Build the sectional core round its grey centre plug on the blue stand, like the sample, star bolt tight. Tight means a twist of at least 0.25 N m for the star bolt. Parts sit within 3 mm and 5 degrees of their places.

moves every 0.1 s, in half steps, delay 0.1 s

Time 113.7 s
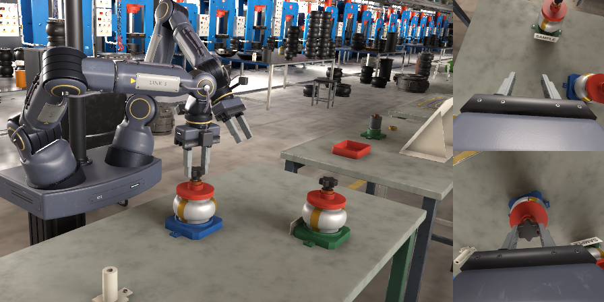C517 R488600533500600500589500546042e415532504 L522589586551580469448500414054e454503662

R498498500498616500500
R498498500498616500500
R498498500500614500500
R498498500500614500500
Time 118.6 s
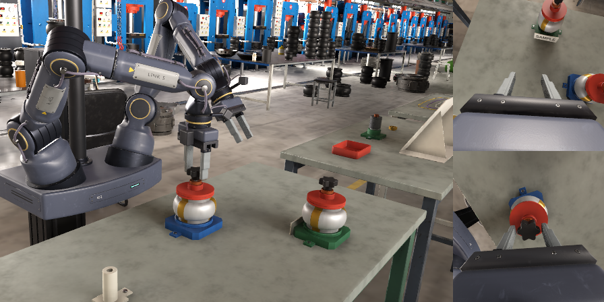C517 R488600533500600500574501433055e414524511 L522589586551580469449500414054e454503662

R498498500500378500500
R498498502500378500500
R498498502500376498500e505530474
R498500500500378498500
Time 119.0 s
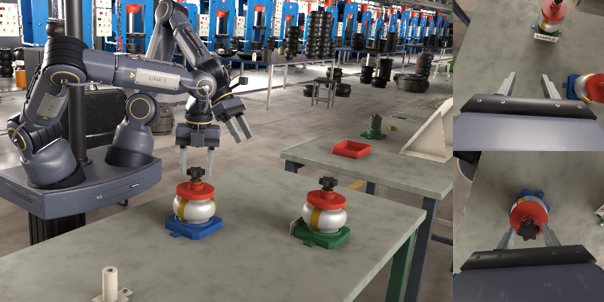C517 R488600533500600500596500528055e415530505 L522589586551580469448500414054e455503662

R496500499500380500500
R498498502500376500500
R498498500500376500500e508530481
R498500500500378500500
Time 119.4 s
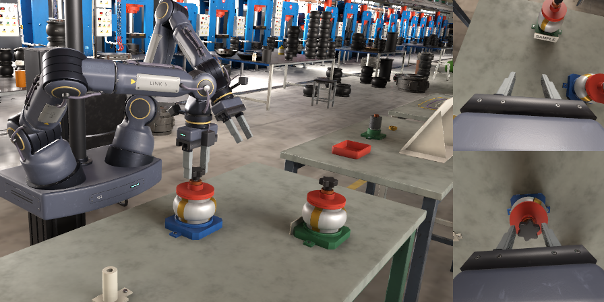C517 R488600533500600500540500592055e416536501 L522589586551580469448500414054e454503662

R498500500500384500476
R498498502500428500500
R498498502500472500500
hold
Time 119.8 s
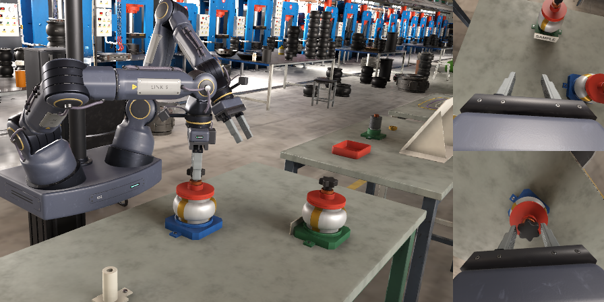C517 R488600533500600500486500599044e417539499 L522589586551580469448500414054e454503662

hold
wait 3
R498500500500546500500e500496502
R498500500500594500500
R498500500500614500500
